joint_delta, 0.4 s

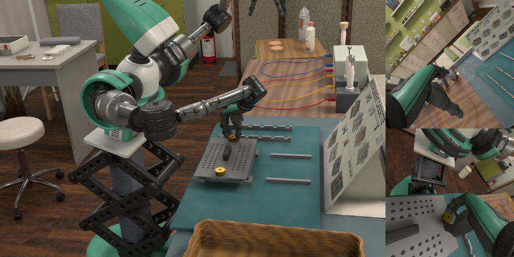R joints 111 34 -92 93 132 -89 -87, 442 -51 70, 0 0 -100, -83 56 0, 23, tips 11 26 124, 24 64 125, 7 65 125, -10 43 56, -22 42 51. L joints 140 55 -67 90 89 -111 35, 480 281 410, 0 0 -100, -100 0 0, 96, tips 15 12 123, 21 -106 124, 4 -106 125, -13 -107 122, -28 -104 102. Torso joints 146. Base. Camera 893 -1366 765, -37 82 -43, 92 38 -8

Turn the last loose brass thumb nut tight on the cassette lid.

R500502500502499503503513t502494500i500509500m500509499r500498504l500499504 B500500500
